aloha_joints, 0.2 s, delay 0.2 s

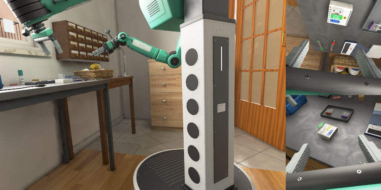R joints 32 -10 -55 92 -146 54 -14, 522 306 936, 24 87 -43, 97 -25 1, 94. L joints -14 60 29 102 90 -86 -51, 499 541 941, 32 -42 -85, 78 63 -1, 92. Torso joints 649. Camera -562 540 806, 88 -46 -15, -47 -88 -5
[-0.236, 1.052, 0.498, 1.784, 1.564, -1.504, -0.890, 0.84, 0.558, -0.171, -0.961, 1.613, -2.542, 0.939, -0.243, 0.85, 0.649]

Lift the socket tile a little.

[-0.224, 1.044, 0.501, 1.779, 1.557, -1.514, -0.891, 0.84, 0.553, -0.174, -0.955, 1.614, -2.544, 0.938, -0.247, 0.85, 0.619]
